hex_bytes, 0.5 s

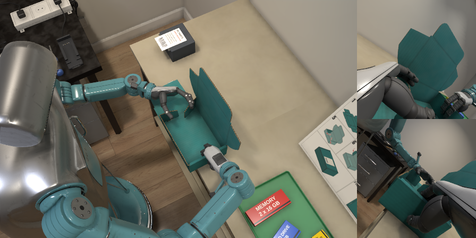R 38 1173 448, -16 94 31, -44 -35 83, 10, tips 16 34 123, 23 58 125, 5 59 124. L -57 1131 623, 47 8 -88, -88 11 -46, 69, tips 19 -6 125, 21 -90 126, 5 -90 125. Base. Camera 1209, -5 89 46, 100 6 0

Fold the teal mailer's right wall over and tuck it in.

80481D849B468067FAFFA81586F7BD7F77C07E47FF7DE7FD800800800800800800447800800800800800800800800800800800800
